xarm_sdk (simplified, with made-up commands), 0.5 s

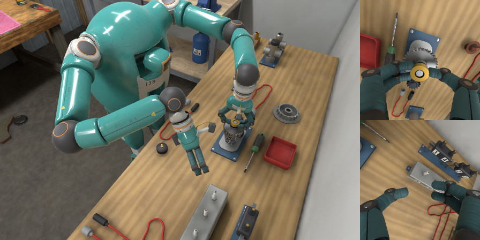R 555 -243 172, 49 -1 -87, 61 -71 35, 42, tips 0 -30 129, 12 29 131, -12 29 131. L 533 7 124, 0 0 -100, -92 -38 0, 25, tips 0 22 129, 12 -19 130, -12 -21 130. Base. Camera 753 -599 818, -42 53 -74, 78 63 0
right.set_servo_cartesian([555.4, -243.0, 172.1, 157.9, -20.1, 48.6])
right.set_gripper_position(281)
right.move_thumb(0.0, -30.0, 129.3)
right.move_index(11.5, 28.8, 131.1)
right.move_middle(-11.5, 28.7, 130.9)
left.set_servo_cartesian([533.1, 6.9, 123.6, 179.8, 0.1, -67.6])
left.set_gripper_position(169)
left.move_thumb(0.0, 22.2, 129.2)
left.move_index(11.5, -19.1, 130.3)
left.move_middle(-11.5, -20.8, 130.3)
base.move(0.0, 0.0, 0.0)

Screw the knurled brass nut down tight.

right.set_servo_cartesian([554.8, -242.7, 172.7, 157.8, -20.1, 48.7])
right.move_index(11.5, 28.9, 131.0)
right.move_middle(-11.5, 28.8, 130.8)
left.set_servo_cartesian([530.6, 8.5, 123.4, 179.8, 0.0, -129.4])
left.set_gripper_position(71)
left.move_thumb(0.0, 15.3, 125.9)
left.move_index(11.5, -14.1, 128.1)
left.move_middle(-11.5, -14.8, 127.6)
base.move(0.1, 0.1, 0.0)
